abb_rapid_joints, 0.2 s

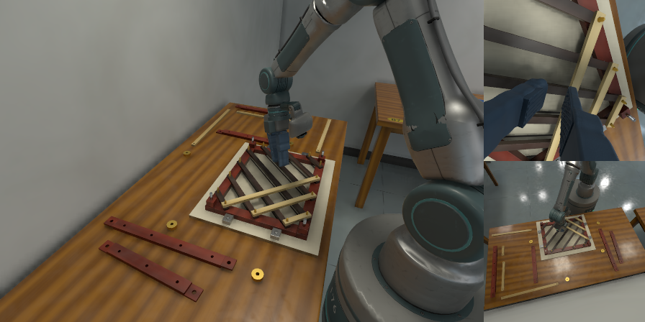R joints 63 32 106 2 61 -86, 240 -393 110, -13 32 -94, -35 87 34, 22. Torso joints 202. Base. Camera 395 296 576, -3 -83 -56, -100 3 2
MoveAbsJ [63.0,32.4,106.3,1.9,61.2,-86.4], vmax, fine, tool0;
g_MoveTo 21.7;
Set_torso [202.1];
Set_base [0.0,0.0,0.0];

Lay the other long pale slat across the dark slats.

MoveAbsJ [62.9,32.5,106.3,1.9,61.2,-86.4], vmax, fine, tool0;
Set_base [-19.5,-47.3,0.0];
